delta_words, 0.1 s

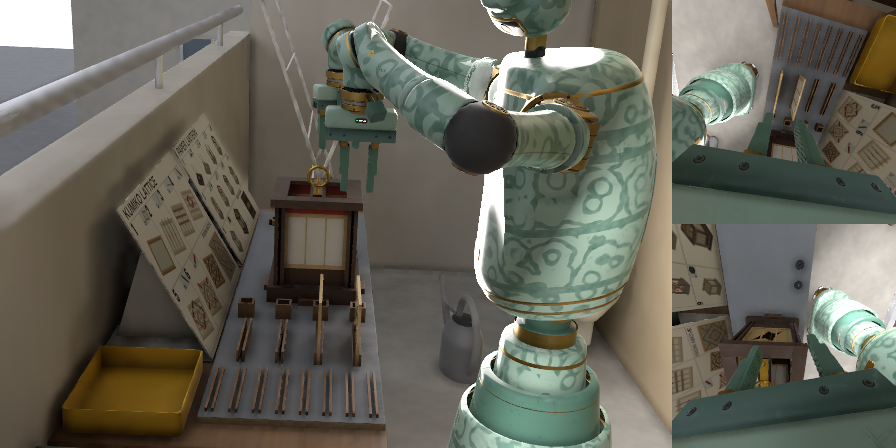R 22 361 1688, 0 100 0, 96 0 26, 62. L 48 335 1265, -1 100 1, -100 -1 1, 30. Base. Camera 1415, 1 31 95, 100 -4 0

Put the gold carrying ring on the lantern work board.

R left 15 up 16 near 45 cw 8 L right 0 tipaway 0
